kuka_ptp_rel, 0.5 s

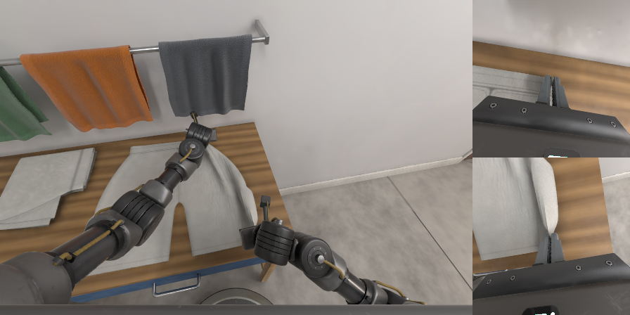R joints 6 15 -52 126 -19 -99 60, 352 -58 869, 43 10 -90, 23 -97 0, 4. L joints 38 -1 -32 56 14 -54 26, 752 138 858, 68 9 -73, 12 -99 0, 6. Torso joints 830. Base. Head 0 52. Camera 125 0 1519, 61 0 -79, 0 -100 0

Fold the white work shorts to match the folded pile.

R: PTP_REL {A1 2.42, A2 -5.02, A3 -2.59, A4 2.37, A5 -1.19, A6 -5.60, A7 -0.53}
R: GRIP(0.0)
L: PTP_REL {A1 -3.35, A2 4.04, A3 0.85, A4 10.74, A5 1.12, A6 -5.03, A7 -1.37}
L: GRIP(6.9)
